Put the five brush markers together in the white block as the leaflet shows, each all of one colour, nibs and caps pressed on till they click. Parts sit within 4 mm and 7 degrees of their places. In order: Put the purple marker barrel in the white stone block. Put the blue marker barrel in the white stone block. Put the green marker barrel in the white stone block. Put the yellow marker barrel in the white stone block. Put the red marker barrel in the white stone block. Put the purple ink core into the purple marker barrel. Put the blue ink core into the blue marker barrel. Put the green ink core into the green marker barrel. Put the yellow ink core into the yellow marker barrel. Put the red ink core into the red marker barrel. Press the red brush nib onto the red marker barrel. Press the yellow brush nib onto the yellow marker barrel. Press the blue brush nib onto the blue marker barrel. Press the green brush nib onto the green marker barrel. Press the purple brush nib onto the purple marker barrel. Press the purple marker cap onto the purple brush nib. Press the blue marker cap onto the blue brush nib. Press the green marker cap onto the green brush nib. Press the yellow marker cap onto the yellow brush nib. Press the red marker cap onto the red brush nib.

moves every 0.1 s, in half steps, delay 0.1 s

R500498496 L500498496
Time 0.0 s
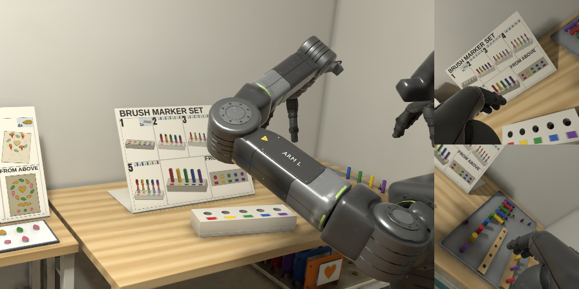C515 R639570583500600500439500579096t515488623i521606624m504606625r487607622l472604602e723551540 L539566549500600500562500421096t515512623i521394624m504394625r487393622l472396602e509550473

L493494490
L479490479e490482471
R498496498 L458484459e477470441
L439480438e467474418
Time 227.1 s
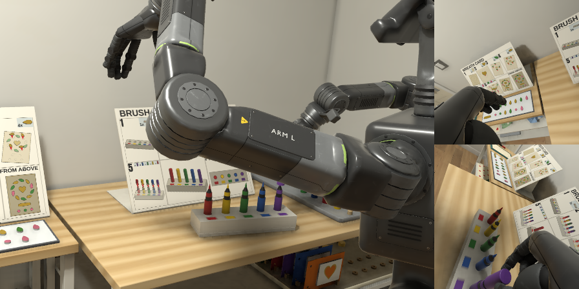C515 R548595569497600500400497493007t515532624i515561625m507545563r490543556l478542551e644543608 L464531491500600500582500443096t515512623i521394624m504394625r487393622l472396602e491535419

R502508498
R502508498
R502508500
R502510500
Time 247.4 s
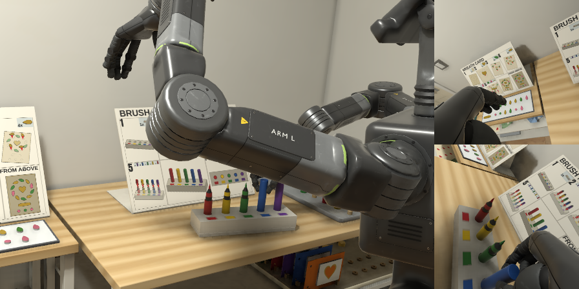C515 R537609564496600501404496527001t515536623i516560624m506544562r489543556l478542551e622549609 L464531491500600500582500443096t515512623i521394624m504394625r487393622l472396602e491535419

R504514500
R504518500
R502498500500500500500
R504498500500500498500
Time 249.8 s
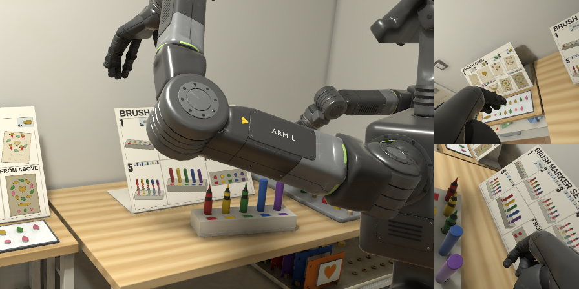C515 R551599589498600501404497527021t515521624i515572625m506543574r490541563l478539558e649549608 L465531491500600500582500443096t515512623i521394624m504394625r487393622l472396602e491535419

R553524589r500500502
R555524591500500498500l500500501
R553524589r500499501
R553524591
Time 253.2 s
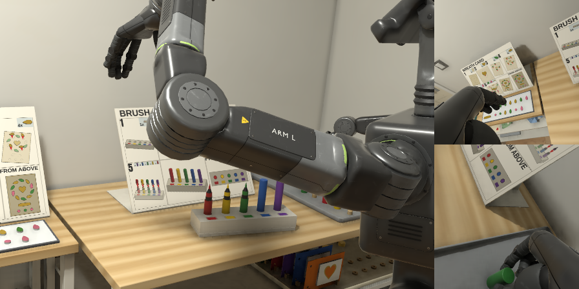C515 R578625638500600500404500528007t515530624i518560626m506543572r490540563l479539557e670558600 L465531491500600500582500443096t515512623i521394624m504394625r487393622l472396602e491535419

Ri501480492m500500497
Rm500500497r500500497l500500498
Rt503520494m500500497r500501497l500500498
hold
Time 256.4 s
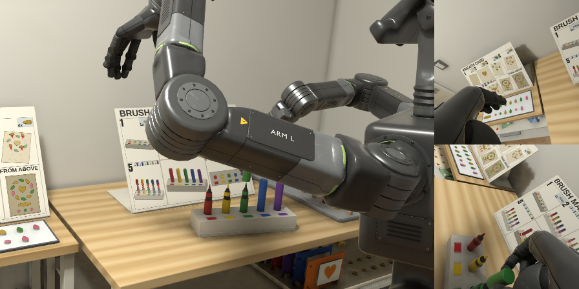C515 R524593560497600501404497527008t515530624i516560625m507545563r490543556l478542551e608544606 L464531491500600500582500443096t515512623i521394624m504394625r487393622l472396602e491535419

hold
hold
R504498502
hold
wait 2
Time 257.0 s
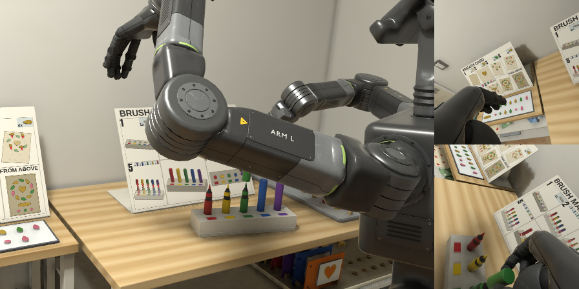C515 R524593560497600501404497527008t515530624i516560625m507545563r490543556l478542551e609544606 L464531491500600500582500443096t515512623i521394624m504394625r487393622l472396602e491535419

R502500500
R502504502
R504508502
R504510502
R504510500
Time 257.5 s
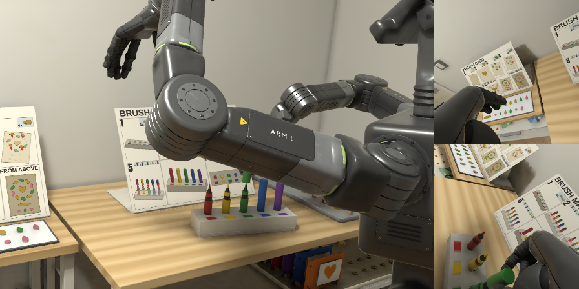C515 R524595560497600501404497527008t515530624i516560625m507545563r490543556l478542551e609545606 L464531491500600500582500443096t515512623i521394624m504394625r487393622l472396602e491535419

R502510500
R502510500
R502510500
R502508500
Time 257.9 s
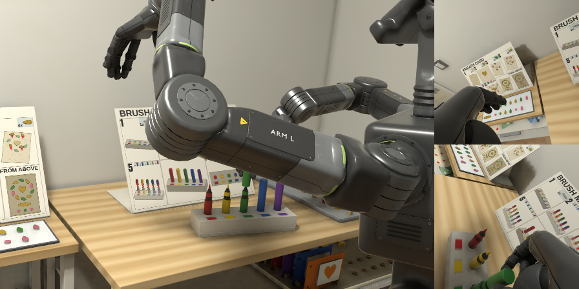C515 R524597560497600501404497527008t515530624i516560625m507545563r490543556l478542551e609546606 L464531491500600500582500443096t515512623i521394624m504394625r487393622l472396602e491535419

R502508500
R502510500
R502510500
R502510500
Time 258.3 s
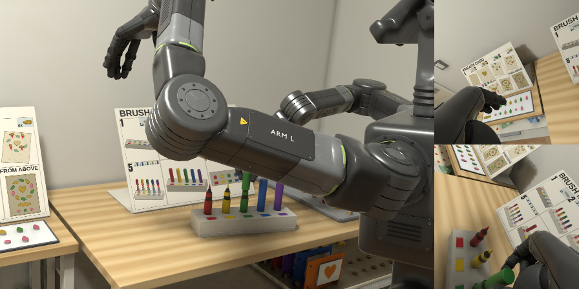C515 R524600561497600501404497527008t515530624i516560625m507545563r490543556l478542551e609548606 L464531491500600500582500443096t515512623i521394624m504394625r487393622l472396602e491535419

R502510498
R504508498
R502508500
R502508500
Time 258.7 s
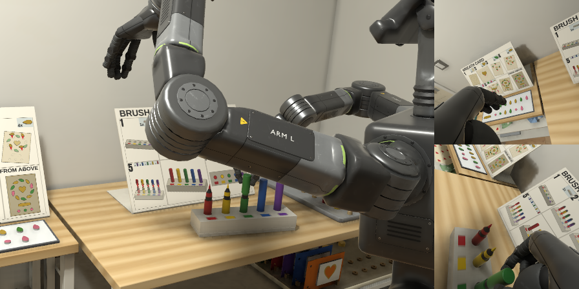C515 R524602560497600501404497527008t515530624i516560625m507545563r490543556l478542551e608549606 L464531491500600500582500443096t515512623i521394624m504394625r487393622l472396602e491535419

R502510500
R502510500
R502510500
R502508500
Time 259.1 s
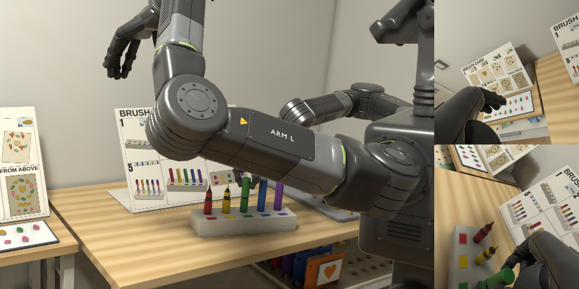C515 R524605561497600501404497527008t515530624i516560625m507545563r490543556l478542551e608550607 L464531491500600500582500443096t515512623i521394624m504394625r487393622l472396602e491535419

R502508500
R502510500
R504512500
R504514500
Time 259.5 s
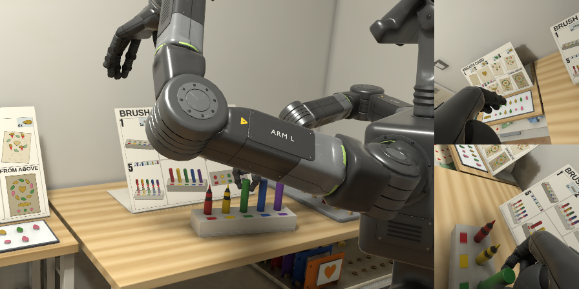C515 R524606560496600502404496527008t515530624i516560625m507545563r490543556l478542551e608552607 L464531491500600500582500443096t515512623i521394624m504394625r487393622l472396602e491535419

R504518500
R502520500
R502518500
R504516500t505519494
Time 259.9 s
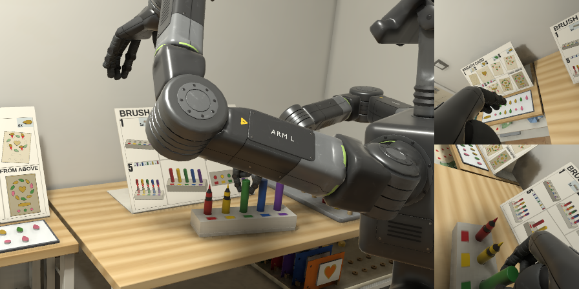C515 R524608561496600501404496527005t513531624i516558625m507545563r490543556l478542551e608553607 L464531491500600500582500443096t515512623i521394624m504394625r487393622l472396602e491535419

R504516500
R504514500e500500500
hold
R502498500500500500500
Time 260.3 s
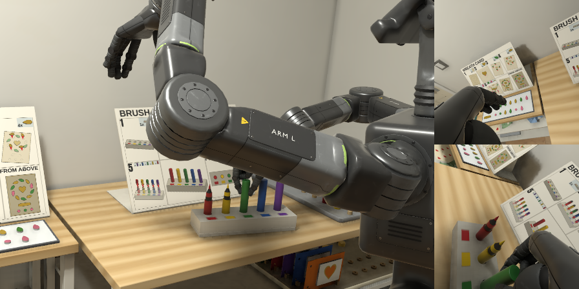C515 R524609561496600502404496527004t514532624i516556624m507545562r490543556l478542551e608553607 L465531491500600500582500443096t515512623i521394624m504394625r487393622l472396602e491535419

Ri503485494
R502500500
hold
hold
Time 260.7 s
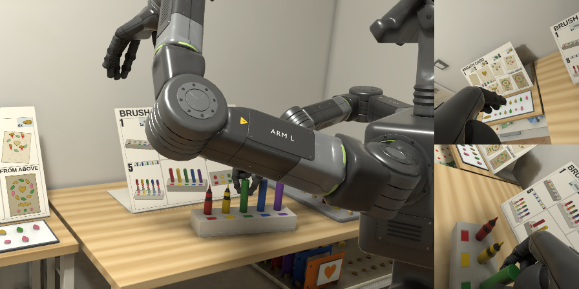C515 R524609561496600502404496527005t515531624i518558625m507545562r490543556l478542551e608553607 L464531491500600500582500443096t515512623i521394624m504394625r487393622l472396602e491535419

hold
R504500498500500498500t503514496i501486495
R504496498t501504499i500495499
Rt500500499i500499500
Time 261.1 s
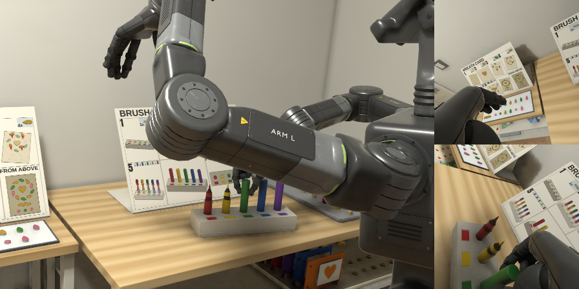C515 R524609561497600502404496527007t515530624i518560626m507545562r490543556l478542551e608553607 L464531491500600500582500443096t515512623i521394624m504394625r487393622l472396602e491535419

R502494500t500500499i500500499
R502486500t500500499i500501499
R504472500t500499500i500502499
R506454502t501495500i500507500m500499502r500499502l500499501
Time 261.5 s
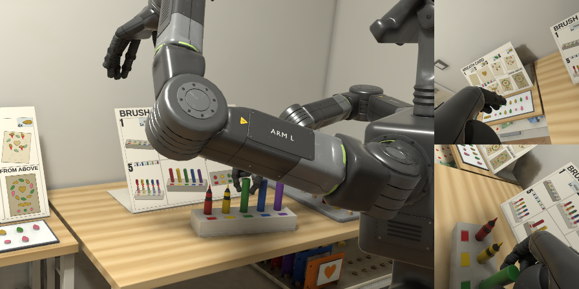C515 R524607561497600502404497527011t515528624i518562625m507545562r490543556l478542551e608552607 L464531491500600500582500443096t515512623i521394624m504394625r487393622l472396602e491535419

R514442507500496500500t501491500i499512500m500498506r500497503l500498504
R535444522500490500500t500494500i498509500m500498507r501497504l501497504
R560456540500484500500t500498500i498504500m500499507r500499506l501499505
R579474551498480498500m500500506
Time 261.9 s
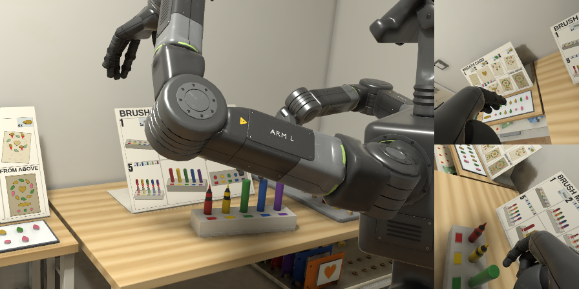C515 R529597564497600502403497523022t515521624i516572625m507543569r490540560l478539554e614547608 L464531490500600500582500443096t515512623i521394624m504394625r487393622l472396602e491535419

R589490557498478498500r500499503l500500503
R593504560500476498500r500500502
R595510558500476498500r500500502l500500502
R593514556500476498500
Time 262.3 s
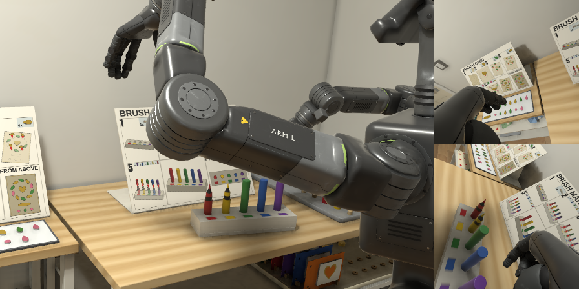C515 R547595576498600501400498507021t515521624i515572625m507543574r490540564l478539558e640550609 L465531491500600500582500443096t515512623i521394624m504394625r487393622l472396602e491535419

R593518556500476498500l501500501
R593522554500476498500r500500501
R593524554500476498500
R591528551500476498500
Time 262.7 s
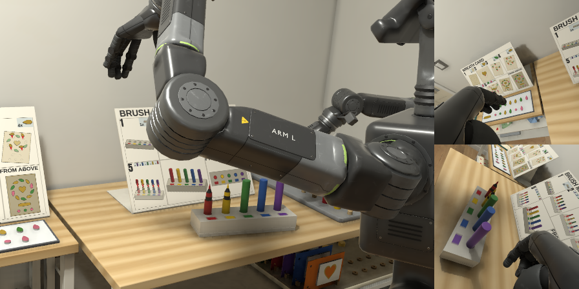C515 R567600587498600500401498489021t515521624i515572625m507543574r490540566l479539559e666556602 L465531491500600500582500443096t515512623i521394624m504394625r487393622l472396602e491535419

R591530551500476498500
R589534551500476498500e563514456
R587538549500474498500e550514461
R580544545502476498500e540512466
